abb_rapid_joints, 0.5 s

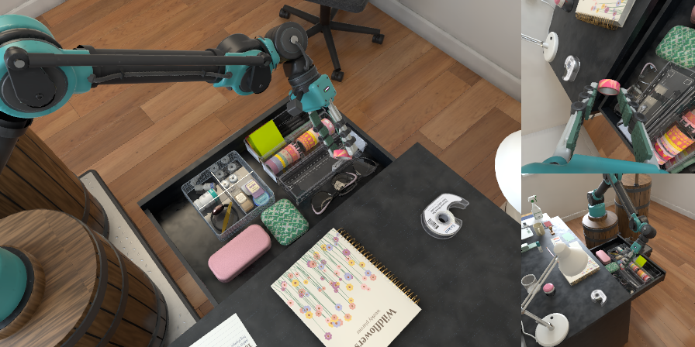R joints -85 51 124 -45 86 -21, 459 731 185, 71 0 -71, -68 -30 -67, 40. Camera 792 329 1004, -42 24 -87, 62 78 -9
MoveAbsJ [-84.9,50.5,123.5,-44.8,86.4,-21.1], vmax, fine, tool0;
g_MoveTo 39.8;

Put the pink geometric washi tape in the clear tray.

MoveAbsJ [-89.9,53.2,123.1,-44.7,89.8,-61.7], vmax, fine, tool0;
g_MoveTo 34.4;
